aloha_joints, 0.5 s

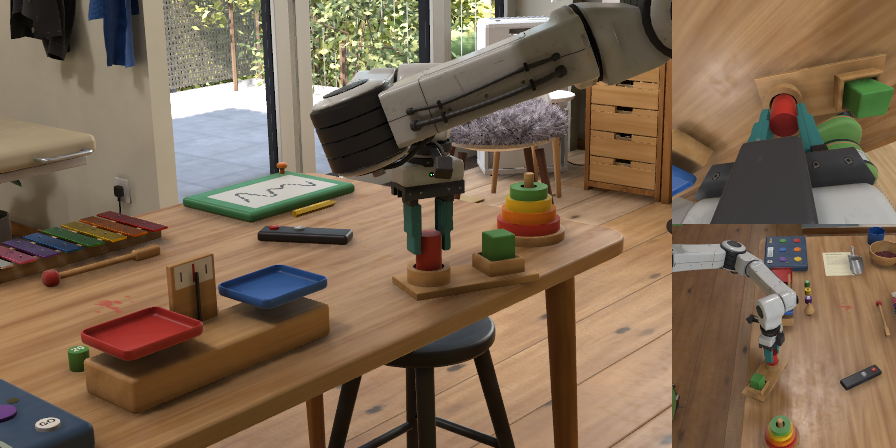R joints -46 71 95 103 -70 -90 -33, 748 -70 70, 0 0 -100, -43 -90 0, 36. Torso joints 312. Camera -252 1137 549, 67 -69 -27, -72 -69 -4
[-0.803, 1.231, 1.652, 1.805, -1.222, -1.574, -0.573, 0.39, 0.312]

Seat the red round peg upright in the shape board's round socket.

[-0.808, 1.203, 1.677, 1.784, -1.188, -1.549, -0.558, 0.28, 0.312]
